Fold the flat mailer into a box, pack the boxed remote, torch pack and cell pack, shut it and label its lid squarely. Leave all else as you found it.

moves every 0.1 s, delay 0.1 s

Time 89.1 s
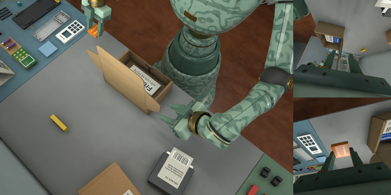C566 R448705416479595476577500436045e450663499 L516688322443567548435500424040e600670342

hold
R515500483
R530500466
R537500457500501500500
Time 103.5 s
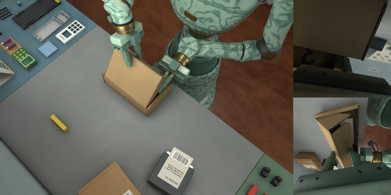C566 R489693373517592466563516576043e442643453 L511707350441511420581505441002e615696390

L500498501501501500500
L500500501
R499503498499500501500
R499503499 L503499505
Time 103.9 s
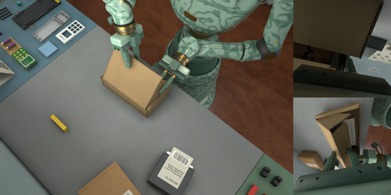C566 R488695372514592463563521575038e442645453 L511707350440512421580505441017e615696390

L511498515
L518496524
L520495527
L523493517498500496500
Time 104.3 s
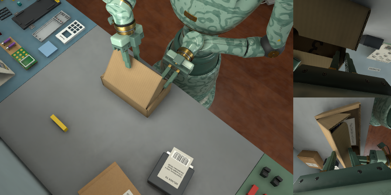C566 R488695372513592462562522575038e442645453 L516706357440512421580505440017e619696394

L532488496492502487500e531490488
R500504501498501502500 L538485479488503480500e537485472
R502509503493501506500 L539484472487504477500e537481467
R505514507488500510500 L534486470486504476505e531479467
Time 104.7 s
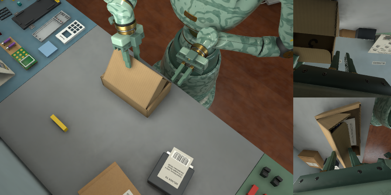C566 R489696372511591460562525574038e442645454 L529701354440515421577482438017e632692391

R506517509485500513500 L526489469486504476500e523479467
R506518508484500514500 L518493466486503476500e514481467
R506519508484500514500 L511497465486503476500
R505519507484500513500 L506500465486504476500
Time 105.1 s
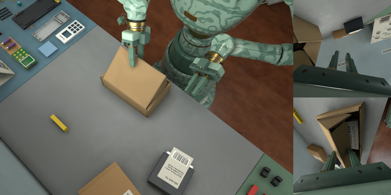C566 R491702375495581442555551566038e444654460 L539697341442519421561446442022e642684377

R504519506484500512500 L503501464486504476500
R504515505490500507504 L501502464486504476508
R505509506503500497500 L500503463487504476500
R505504506514500489507 L499503463487504476500
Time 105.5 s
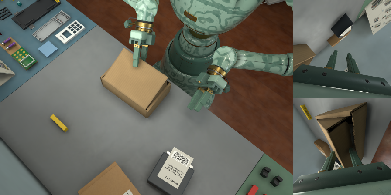C566 R493708378486569429547568556043e449665466 L540698326445523420534418453030e642678365

R506502507520500485500 L499503463487504476500e492485474
R507502509519500485514 L499503464486504476500e491485475
R508504511517500486500 L500503464486504476500
R508507511513500489510 L500502471489503481500
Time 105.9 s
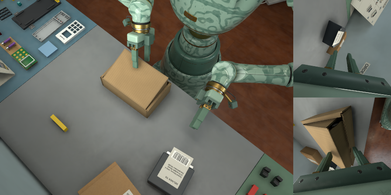C566 R496710381503587451559538571065e446658462 L539699308449525418496404473030e638670352

R507511509509500492500 L500500485494502490500
R506515507506500495500
R503518504 L501499500
R502516503
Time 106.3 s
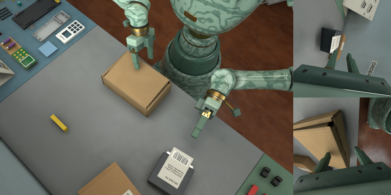C566 R498714384510591459562526574075e446658461 L539699304450525417487403478030e637669350

R501509501
R497495501501503499495 L500500501
R490478501502508498500
R481469500503515497493
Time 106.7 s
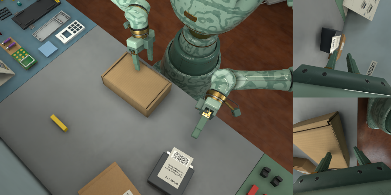C566 R498716384510591460565525572070e447660462 L539699304450525417487403478030e637669350

R474474500504521496500
R470482501504525495492
R469487501504526494500
R469488500504526494492
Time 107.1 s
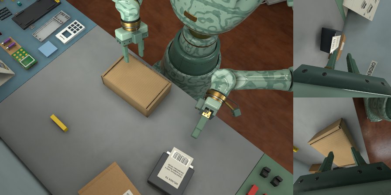C566 R485705385503593463587516546055e442652464 L539699304450525417487403478030e637669350

R469488501505526494500
R469488501505525495493
R469489501505525495500
R470488501504526495492
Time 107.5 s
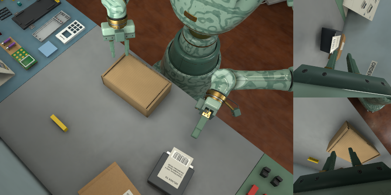C566 R474701385499595468598507516040e440648466 L539699304450525417487403478030e637669350

R469488502504526495500
R475490502504521496500
R487494501502511498500
R497499500501503499500
